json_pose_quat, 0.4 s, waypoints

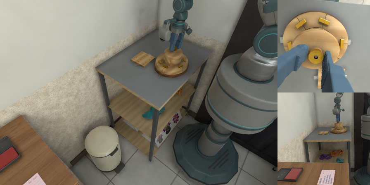R 441 123 139, 0 8 -100, 0 100 8, 35. Base. Camera -133 792 705, 54 -39 -75, -59 -81 0
{"arm": {"position": [0.441, 0.123, 0.139], "rotation": [0.000, -0.001, 0.999, 0.042], "gripper": 0.035}, "base": [0.000, 0.000, 0.000]}

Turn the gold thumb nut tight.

{"arm": {"position": [0.427, 0.115, 0.138], "rotation": [-0.020, -0.476, 0.878, 0.041]}}
